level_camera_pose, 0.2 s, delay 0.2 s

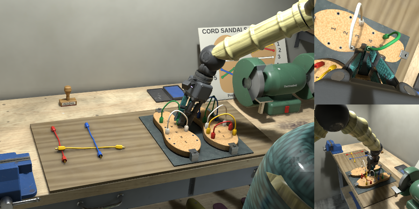R 153 737 1348, -32 94 -14, -44 -1 90, 13. Camera 1652, 4 46 89, 100 -8 0
R538684587468594486456499590013

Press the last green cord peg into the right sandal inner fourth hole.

R538688587469594486456499590000
